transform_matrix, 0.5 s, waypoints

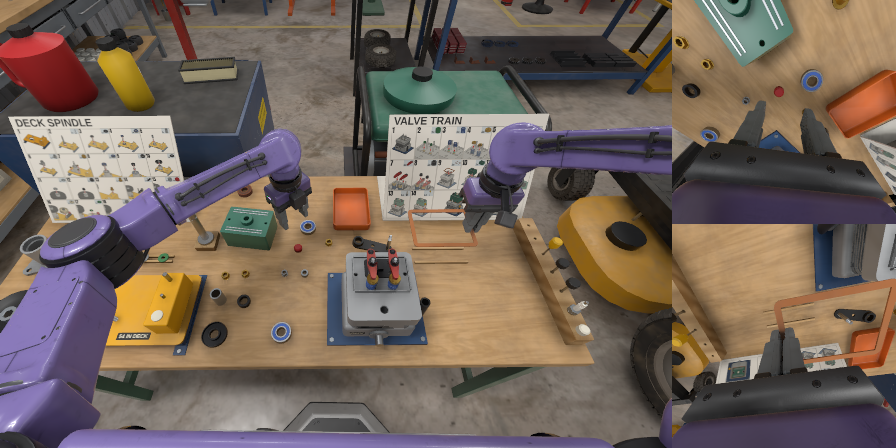R 512 -291 197, 1 0 -100, -2 100 0, 7. L 579 114 132, 0 0 -100, 67 -74 0, 50. Base. Camera 124 1 715, 60 1 -80, 1 -100 0
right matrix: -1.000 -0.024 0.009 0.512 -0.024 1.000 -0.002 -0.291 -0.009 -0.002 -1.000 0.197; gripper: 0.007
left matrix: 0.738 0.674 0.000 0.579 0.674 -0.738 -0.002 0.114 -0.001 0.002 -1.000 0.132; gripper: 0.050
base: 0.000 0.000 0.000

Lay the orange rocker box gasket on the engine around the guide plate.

right matrix: -1.000 -0.024 0.000 0.442 -0.024 1.000 -0.002 -0.192 0.000 -0.002 -1.000 0.253; gripper: 0.000
left matrix: 0.738 0.675 0.001 0.579 0.675 -0.738 -0.002 0.114 -0.001 0.003 -1.000 0.132
